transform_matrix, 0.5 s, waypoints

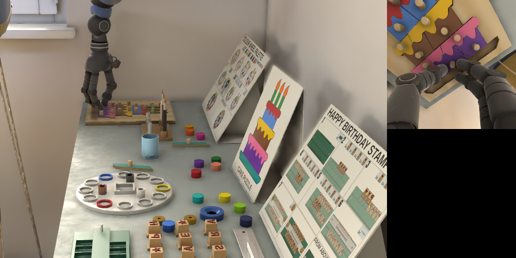R 440 287 45, -1 -1 -100, -76 -66 1, 16, tips 0 -20 177, 15 19 178, -15 18 178. Camera 292 -1867 648, 21 93 -31, 98 -21 2
matrix: 0.656 -0.755 -0.008 0.440 -0.755 -0.656 -0.012 0.287 0.004 0.014 -1.000 0.045; gripper: 0.016; thumb: 0.000 -0.020 0.177; index: 0.015 0.019 0.178; middle: -0.015 0.018 0.178

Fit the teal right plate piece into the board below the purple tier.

matrix: 0.351 -0.936 -0.005 0.527 -0.936 -0.351 -0.003 0.276 0.001 0.006 -1.000 0.075; gripper: 0.015; thumb: 0.000 -0.019 0.177
